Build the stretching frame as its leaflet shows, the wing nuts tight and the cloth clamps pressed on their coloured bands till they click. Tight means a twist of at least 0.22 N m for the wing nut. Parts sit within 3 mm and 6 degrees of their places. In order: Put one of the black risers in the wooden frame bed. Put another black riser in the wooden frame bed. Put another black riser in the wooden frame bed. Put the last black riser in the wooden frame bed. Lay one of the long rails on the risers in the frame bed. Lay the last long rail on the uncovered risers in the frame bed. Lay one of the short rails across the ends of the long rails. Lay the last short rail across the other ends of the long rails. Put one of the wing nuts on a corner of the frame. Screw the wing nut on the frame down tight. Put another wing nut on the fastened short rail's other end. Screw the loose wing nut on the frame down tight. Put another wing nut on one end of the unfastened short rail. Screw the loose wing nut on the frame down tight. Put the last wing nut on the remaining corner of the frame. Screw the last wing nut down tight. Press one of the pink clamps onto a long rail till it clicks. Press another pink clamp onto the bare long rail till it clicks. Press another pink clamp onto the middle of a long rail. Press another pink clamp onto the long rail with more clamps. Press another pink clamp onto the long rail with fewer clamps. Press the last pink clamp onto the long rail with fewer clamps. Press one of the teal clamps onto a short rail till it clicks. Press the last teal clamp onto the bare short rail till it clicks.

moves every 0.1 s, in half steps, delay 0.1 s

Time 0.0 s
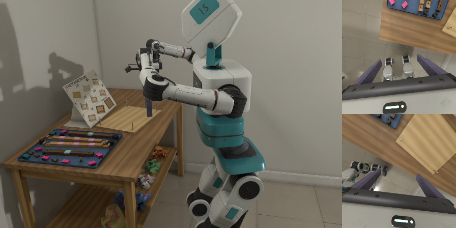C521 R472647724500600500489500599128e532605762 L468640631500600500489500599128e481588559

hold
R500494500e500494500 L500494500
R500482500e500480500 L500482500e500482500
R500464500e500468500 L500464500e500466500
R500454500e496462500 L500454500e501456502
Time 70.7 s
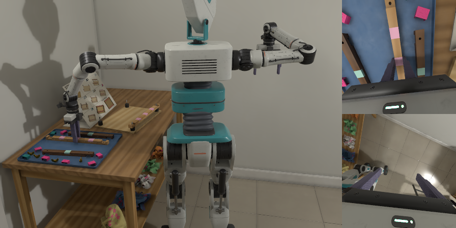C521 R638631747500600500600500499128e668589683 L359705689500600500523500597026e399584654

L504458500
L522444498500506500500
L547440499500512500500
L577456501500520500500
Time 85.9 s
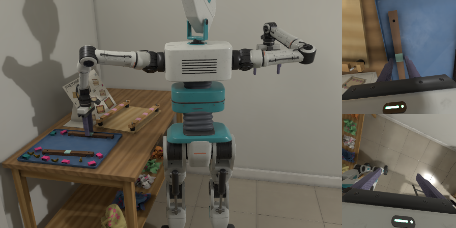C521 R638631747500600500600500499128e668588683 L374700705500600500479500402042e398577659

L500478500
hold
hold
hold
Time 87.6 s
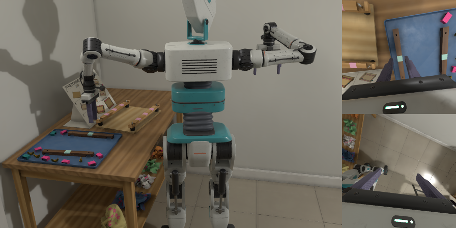C521 R638631747500600500600500499128e668589683 L384679703499600500478500402042e407566646

L511484498
hold
L500500500
hold
hold
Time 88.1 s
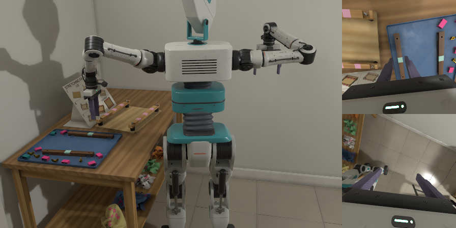C521 R638631747500600500600500499128e668589683 L386676702500600500478500402042e408565645

L494516502
L485534502
L477552505
L473564506
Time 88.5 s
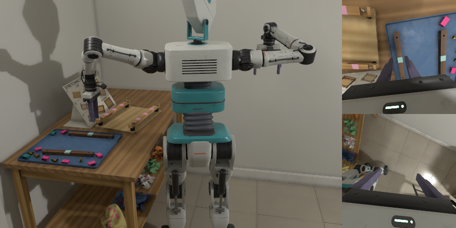C521 R638631747500600500600500499128e668589683 L383682703500600500478500402042e405568649

L471566507
L473562506
L477550505
L483536504
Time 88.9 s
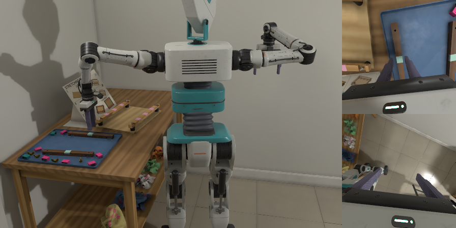C521 R638631747500600500600500499128e668589683 L378696704501600500478500403042e399575656

L491520501
hold
hold
hold
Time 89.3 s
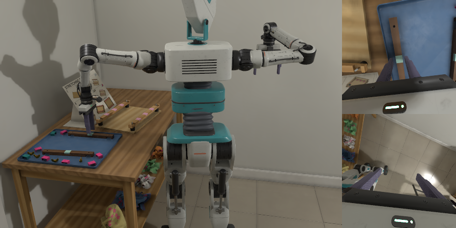C521 R638631747500600500600500499128e668589683 L376698704500600500478500402042e398576658

hold
L492514503
L486528504500498500500
L490534504
L497530502
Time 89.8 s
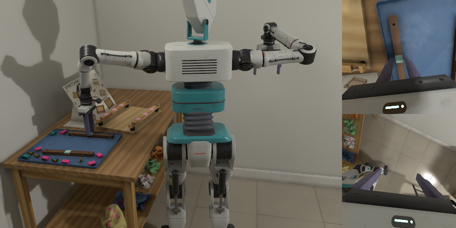C521 R638631747500600500600500499128e668589683 L375702705500600500479500402042e397579661

L500516500
hold
L499500498
hold
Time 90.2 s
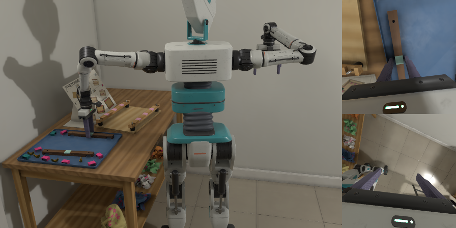C521 R638631747500600500600500499128e668589683 L375705705500600500479500402042e396580662

L500496500
L500478500
L500460500
L500456500
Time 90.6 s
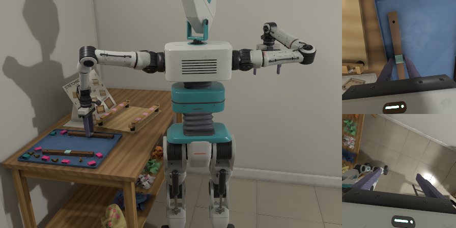C521 R638631747500600500600500499128e668589683 L375701705500600500479500402042e397578660

L500464500
L500480500
hold
L500498500
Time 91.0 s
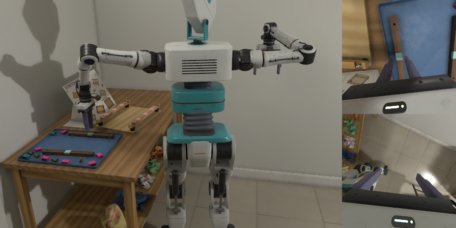C521 R638631747500600500600500499128e668589683 L375696705500600500479500402042e399575657

hold
hold
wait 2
L509486499
L517470496e513486475
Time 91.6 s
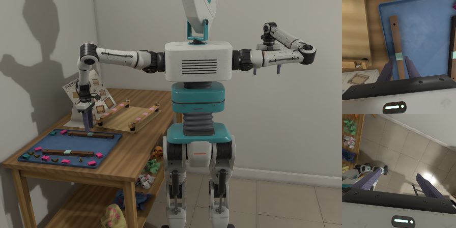C521 R638631747500600500600500499128e668589683 L375695705500600500479500402042e399575656

L527454494
L535446492
L538442490
L535444492
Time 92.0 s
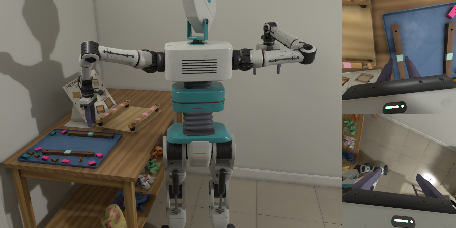C521 R638631747500600500600500499128e668588683 L381685704500600500479500402042e405568649

L529454493
L521468496
L511484498
L504496500
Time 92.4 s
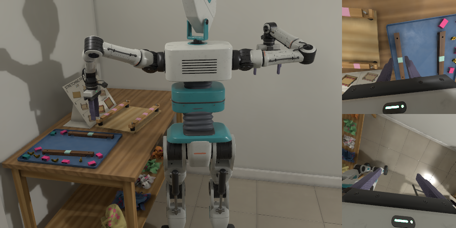C521 R638631747500600500600500499128e668588683 L387676702500600500479500402042e409564645

hold
hold
hold
L492516503
L483534504
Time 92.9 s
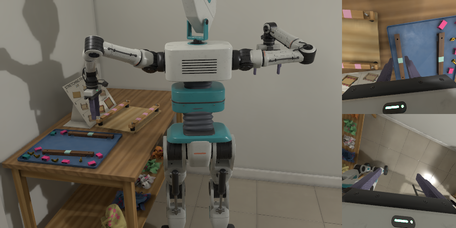C521 R638631747500600500600500499128e668588683 L387676702500600500479500402042e408565646

L477552505
L471562507
L468566506
L469564508
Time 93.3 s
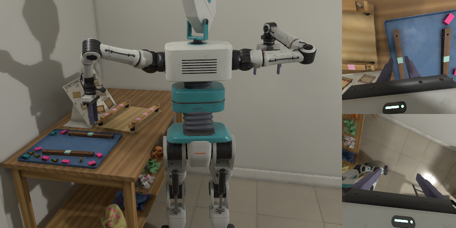C521 R638631747500600500600500499128e668588683 L381688704501600500479500402042e402571653

L475552506
L483536504
L491518501
hold
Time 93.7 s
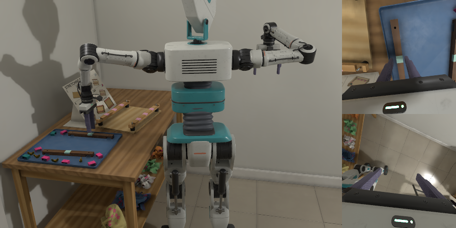C521 R638631747500600500600500499128e668588683 L377698705500600500479500402042e398576658

hold
hold
hold
L497516499500502500500
L497532499
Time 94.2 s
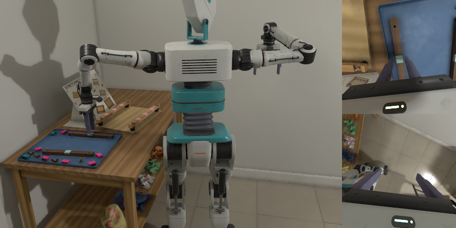C521 R638631747500600500600500499128e668588683 L376699705500600500478500402042e398577659

L498534501
L500528500
L499516498
hold
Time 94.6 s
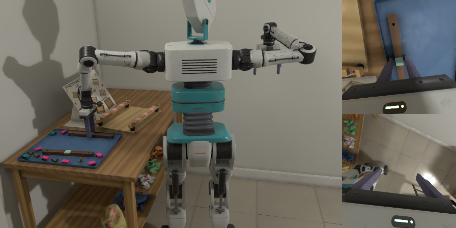C521 R638631747500600500600500499128e668588683 L376705705500600500478500402042e396579662

hold
hold
L500500500500500500460
hold
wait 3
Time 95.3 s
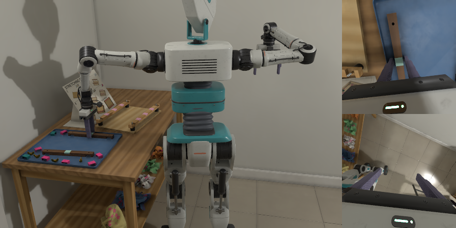C521 R638631747500600500600500499128e668588683 L376705704500600500478500402026e396579662

hold
L501488502e504498488
L501466502e510490475
L509446506
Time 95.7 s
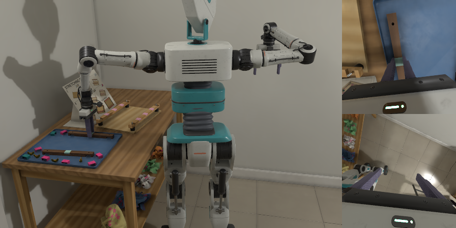C521 R638631747500600500600500499128e668588683 L376704705500600500478500402025e397578659

L526432519500502500500
L547434536
L565444553500504500500
L574456564500506500500
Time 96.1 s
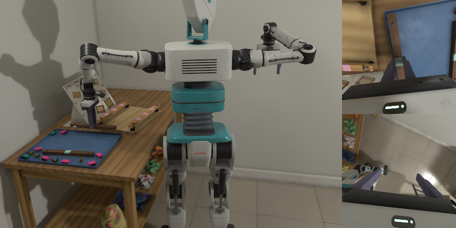C521 R638631747500600500600500499128e668588683 L384690711500600500477500403025e400573656

L576464570
L576476575499504498500
L577488579499506498500
L574494583500506500500
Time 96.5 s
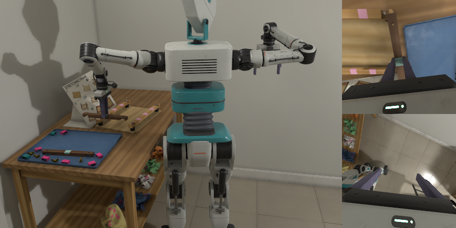C521 R638631747500600500600500499128e668588683 L400683726499600500473499404025e396577664

L571494585502504499500
L568494587502504499500
L563494591502506499500
L562494593502506499500
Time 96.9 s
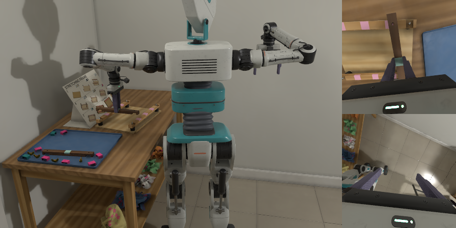C521 R638631747500600500600500499128e668588683 L415682745500600500469500405025e392589681

L557494597500506500500
L552494597500506500500
L551494598
L547494600503504501500e532542598
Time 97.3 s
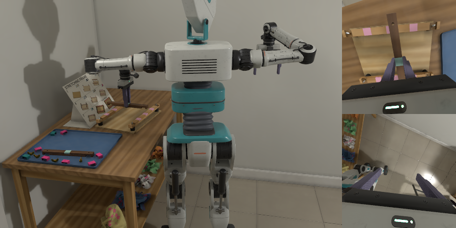C521 R638631747500600500600500499128e668588683 L427681766500600499465499406025e395603702

L544494602503506501500e539532598
L539494601503506501500e545526592
L533496596e547522581
L526496581503504501500e544512569
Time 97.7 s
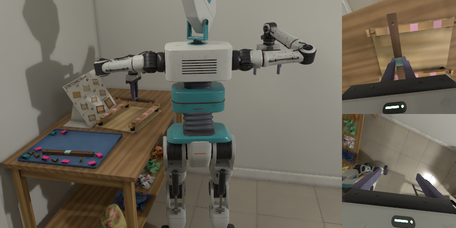C521 R638631747500600500600500499128e668588683 L437679788500600499462500407025e405609723

L517496560
L510498538
hold
L499500503500502500500
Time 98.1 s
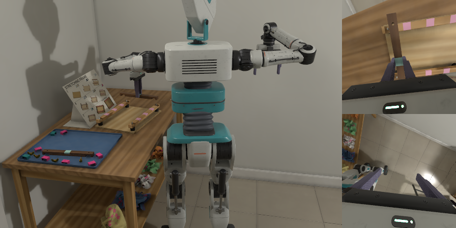C521 R638631747500600500600500499128e668589683 L440679799500600500461500408025e410610730

hold
hold
hold
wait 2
L506512510
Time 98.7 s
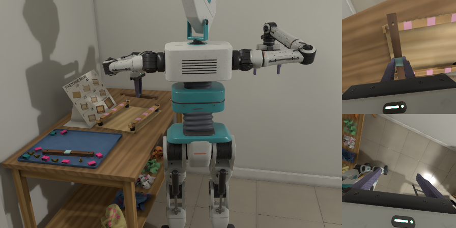C521 R638631747500600500600500499128e668589683 L440679799500600500460500408025e410610730

L511528521500498500500
L512540526
L511544524
L507540515
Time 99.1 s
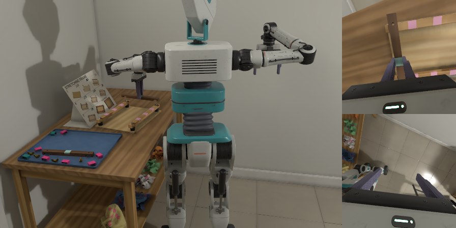C521 R638631747500600500600500499128e668589683 L442686804500600500461500408025e415614735

L502534503
L500526500
L499520498
L500512500
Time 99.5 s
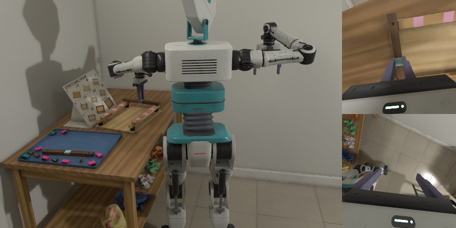C521 R638631747500600500600500499128e668589683 L443692805500600500460500408025e416616735

hold
hold
hold
L500506500
L500514500
